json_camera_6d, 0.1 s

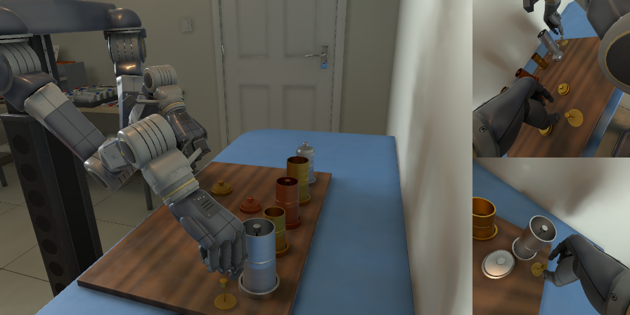R -21 179 572, 4 93 37, 86 15 -49, 13, tips 15 27 125, 15 67 126, 7 43 74, -10 40 66, -22 39 60. L -124 22 893, 5 93 36, -64 -24 73, 14, tips 15 -27 125, 15 -67 126, 7 -44 74, -10 -41 66, -21 -39 60. Base. Camera 458, -5 -93 -36
{"right": {"position": [-0.021, 0.179, 0.572], "rotation": [0.508, -0.336, 0.793, 0.860, 0.150, -0.487], "gripper": 0.013, "thumb": [0.015, 0.027, 0.125], "index": [0.015, 0.067, 0.126], "middle": [0.007, 0.043, 0.074], "ring": [-0.010, 0.040, 0.066], "little": [-0.022, 0.039, 0.060]}, "left": {"position": [-0.124, 0.022, 0.893], "rotation": [-0.771, 0.267, -0.579, -0.635, -0.243, 0.733], "gripper": 0.014, "thumb": [0.015, -0.027, 0.125], "index": [0.015, -0.067, 0.126], "middle": [0.007, -0.044, 0.074], "ring": [-0.010, -0.041, 0.066], "little": [-0.021, -0.039, 0.060]}, "base": [0.000, 0.000, 0.000]}

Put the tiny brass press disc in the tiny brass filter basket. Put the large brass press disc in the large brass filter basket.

{"right": {"position": [-0.021, 0.179, 0.573], "rotation": [0.508, -0.335, 0.793, 0.860, 0.149, -0.488], "gripper": 0.013, "thumb": [0.015, 0.027, 0.125], "index": [0.015, 0.065, 0.126], "middle": [0.006, 0.044, 0.074], "ring": [-0.010, 0.040, 0.066], "little": [-0.021, 0.039, 0.059]}, "left": {"position": [-0.138, 0.038, 0.907], "rotation": [-0.771, 0.264, -0.579, -0.635, -0.251, 0.731], "gripper": 0.014, "thumb": [0.015, -0.027, 0.125], "index": [0.015, -0.067, 0.126], "middle": [0.007, -0.044, 0.074], "ring": [-0.010, -0.041, 0.066], "little": [-0.021, -0.039, 0.060]}, "base": [0.000, 0.000, 0.000]}
